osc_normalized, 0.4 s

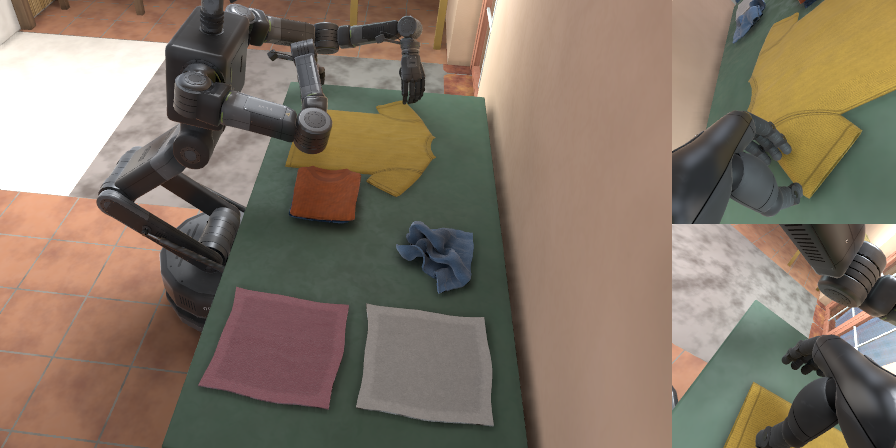R 293 156 873, 0 0 -100, 2 100 0, 85, tips 15 -3 124, 21 96 126, 4 97 125, -12 97 122, -28 98 106. L 616 246 841, 0 0 -100, -22 98 0, 36, tips 15 -21 124, 21 -72 126, 4 -72 125, -12 -73 122, -27 -75 109. Base. Camera 600 -1527 1878, -9 73 -68, 99 14 2

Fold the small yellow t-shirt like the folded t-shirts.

[-0.003, -0.007, -0.081, 0.000, 0.000, 0.000, 0.02, 0.001, 0.102, 0.000, 0.000, -0.088, 0.000, 0.000, -0.093, 0.000, 0.000, -0.094, 0.000, 0.001, -0.077, 0.014, -0.003, 0.000, -0.022, 0.000, 0.000, 0.000, 0.24, 0.000, 0.000, 0.000, 0.000, 0.000, 0.000, 0.000, 0.000, 0.000, 0.000, 0.000, 0.000, 0.000, 0.000, 0.000, 0.000, 0.000, 0.000]
